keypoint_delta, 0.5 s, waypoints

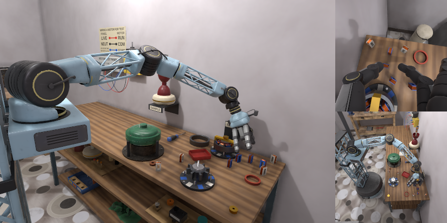R 453 457 984, 43 84 -32, -57 -1 -82, 38, tips 0 -32 176, 30 125 156, 0 29 178, -30 125 156. Base. Camera 583, 1 29 96, 100 -3 0

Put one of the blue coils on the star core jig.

R535540519495502484475502489t500500500i500500500m500500500r500500500 B500500500
